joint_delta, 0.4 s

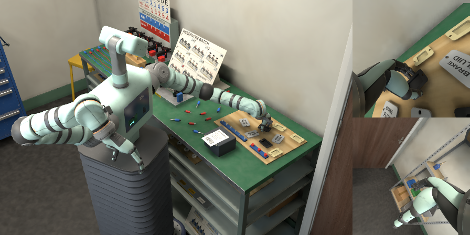R joints 44 127 -11 98 150 -93 41, 356 -433 504, 0 0 -100, 100 0 0, 81, tips 13 -10 103, 18 89 104, 3 90 105. L joints 35 45 -19 71 52 -115 128, 519 497 24, 0 0 -100, -12 -99 0, 38, tips 13 -14 104, 20 -64 105, 6 -65 105. Torso joints 311. Base. Camera 899 -1059 1284, -40 69 -60, 88 48 -4

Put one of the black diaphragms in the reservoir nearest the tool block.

R500500501499500500500500 L506510525534535438514496t500498500i500501500m500501500 B500500500
